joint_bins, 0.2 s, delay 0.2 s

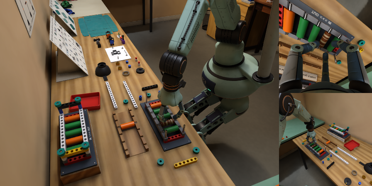R joints -36 28 97 -9 46 -52, 402 300 79, 0 0 -100, -7 100 0, 37, tips 0 -27 146, 23 13 147, -23 13 146. Torso joints 151. Base. Camera 647 838 683, -17 -75 -64, -97 25 -3

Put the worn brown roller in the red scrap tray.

128 128 128 128 128 128 67 128 128 128 128 128 128 128 128 128 128 128 128 128
